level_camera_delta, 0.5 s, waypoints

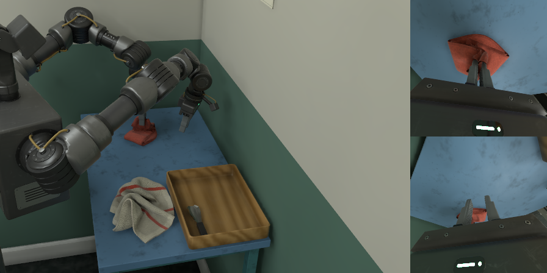R -27 852 1494, -23 97 7, -26 0 -96, 28. L -190 905 1609, 0 100 0, -19 0 -98, 6. Base. Camera 969, 3 51 86, 100 -6 0

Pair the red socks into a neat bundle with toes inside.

R499501501500500500500 L501530482500508500501 B500500500
